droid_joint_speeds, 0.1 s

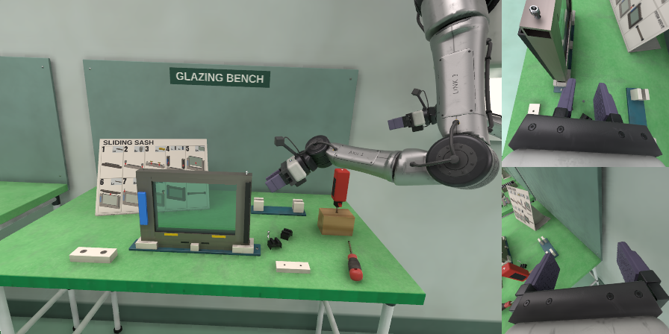R joints -20 31 -33 140 -18 -41 -148, 329 -116 366, 85 40 -34, 42 -91 0, 94. L joints -25 9 13 111 -29 -56 -120, 309 473 198, 45 65 -62, 82 -57 0, 32. Torso joints 681. Base. Camera -320 907 455, 84 -48 -26, -49 -87 4

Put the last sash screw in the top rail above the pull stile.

[0.00, 0.00, 0.00, 0.00, 0.00, 0.00, 0.00, 0.00, -0.06, 0.27, -0.25, -0.64, 0.03, 0.92, 0.10, 0.66, 0.000, 0.000, 0.000, 0.00]
